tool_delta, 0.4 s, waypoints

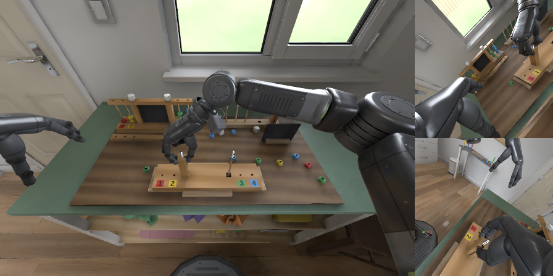R -73 349 251, 1 99 -14, -100 0 -5, 19, tips 15 30 124, 23 64 125, 6 64 125, -10 43 56, -22 42 51. L -332 265 196, 0 100 0, -26 0 -97, 96, tips 15 12 123, 21 -106 124, 4 -106 125, -13 -107 122, -28 -104 102. Base. Head 0 37. Camera 487, 0 72 69, 100 0 0

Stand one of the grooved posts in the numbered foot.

R500500500500500501507t500496500i500504500m500504500r500500500l501499501 L500499501500500499500 B500500500 E498501
